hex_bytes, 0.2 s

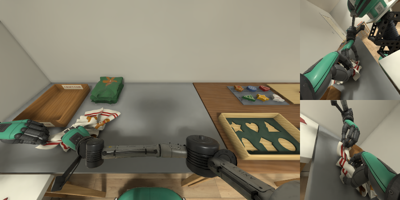R -334 452 186, -41 88 23, -76 -47 45, 46, tips 16 18 124, 21 79 125, 4 79 125, -13 80 121, -28 82 109. L -443 408 170, 43 90 4, -90 43 -7, 0, tips 16 -46 121, 20 -57 125, 4 -56 124, -13 -52 122, -28 -54 109. Base. Head 0 36. Camera 481, 0 70 71, 100 0 0

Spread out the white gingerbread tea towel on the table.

7D87B97D880080080068E7F87EB803800800800800800800800800800800800800800800800800800800FF6800800800800800800800800800800800800800800800800800800800800
